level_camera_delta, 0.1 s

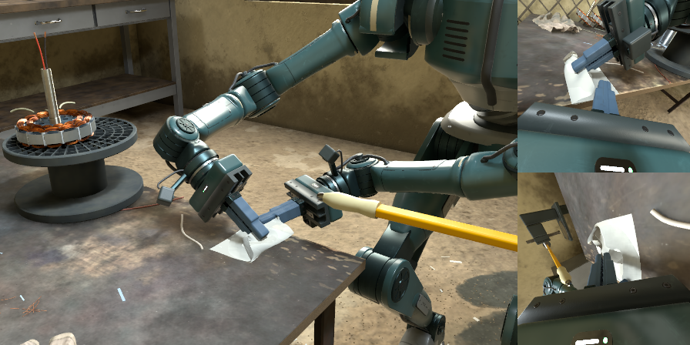R -10 409 740, 64 60 -47, -49 80 35, 2. L 2 419 798, -88 19 -44, -45 2 89, 0. Camera 432, -1 38 92, 100 2 0

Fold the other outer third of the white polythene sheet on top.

R496506503500500500498 L503502497500500499501
